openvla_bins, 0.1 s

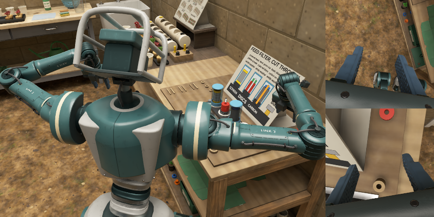R 529 26 1155, 31 61 73, 60 48 -65, 68. L -284 -107 1264, 11 60 80, 98 9 -20, 51. Base. Camera 834, -4 -83 -55

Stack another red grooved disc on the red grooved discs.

143 139 134 131 117 111 158 128 128 128 128 128 128 118 128 128 128
